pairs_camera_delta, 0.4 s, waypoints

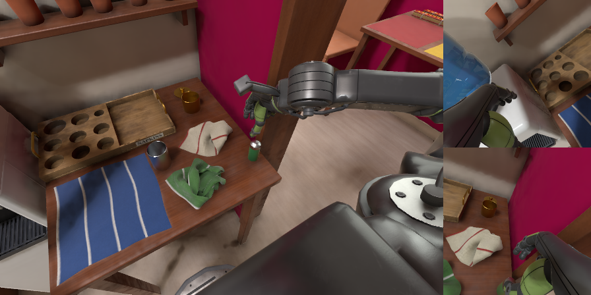R 78 -61 540, -21 61 77, -7 -79 61, 48, tips 16 18 124, 23 82 126, 6 80 124, -10 40 65, -21 39 58. L -487 16 346, 0 62 79, 50 68 -53, 96, tips 15 12 123, 21 -106 124, 4 -106 125, -13 -107 122, -28 -104 102. Base. Head -30 52. Camera 536, 0 -61 -79

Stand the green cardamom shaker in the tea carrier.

R: position x=+13 y=+13 z=+16 rotation rx=-0.4 ry=+0.0 rz=+0.3 grip=+10 thumb thumb_x=-1 thumb_y=-8 thumb_z=+0 index index_x=+1 index_y=+1 index_z=+0 middle middle_x=+0 middle_y=+3 middle_z=+1 ring ring_x=+0 ring_y=+0 ring_z=+1 little little_x=+0 little_y=+0 little_z=+1 | L: position x=+0 y=-1 z=+0 rotation rx=+0.1 ry=+0.0 rz=+0.0 | head pan=+0.1 tilt=+0.0
